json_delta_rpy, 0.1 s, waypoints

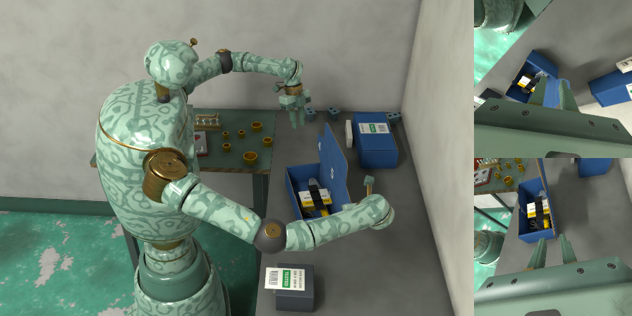R 607 -190 185, -3 74 -67, 100 4 0, 27. L 523 253 216, 11 -27 -96, 89 46 -3, 26. Base. Camera 220 -1211 1222, 3 79 -61, 99 -8 -5

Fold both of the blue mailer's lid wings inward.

{"right": {"position": {"x": -0.1, "y": -0.1, "z": -0.6}}, "left": {"position": {"x": 13.1, "y": -0.9, "z": 2.7}, "rotation": {"roll": -0.2, "pitch": -0.5, "yaw": -6.1}}, "base": {"forward": -0.4, "left": -0.1, "turn_left": 0.0}}
